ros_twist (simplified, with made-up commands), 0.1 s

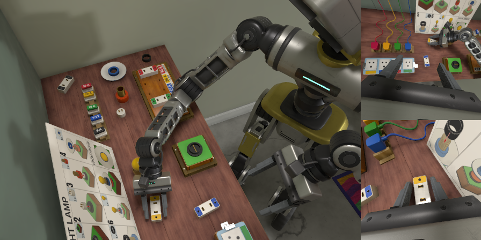R 564 -186 18, 51 52 -68, 71 -70 0, 45. L 431 34 294, 49 -44 -75, -67 -74 0, 83. Base. Camera 740 50 966, -43 -34 -83, -62 78 0

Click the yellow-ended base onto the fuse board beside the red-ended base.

right_twist: {linear: {x: -0.001, y: 0.003, z: -0.003}, angular: {x: 0.00, y: 0.00, z: -0.04}}
right_gripper: {position: 0.005}
left_twist: {linear: {x: 0.000, y: 0.000, z: 0.000}, angular: {x: 0.00, y: 0.00, z: 0.00}}
left_gripper: {position: 0.083}
cmd_vel: {linear: {x: 0.000, y: 0.000}, angular: {z: 0.00}}
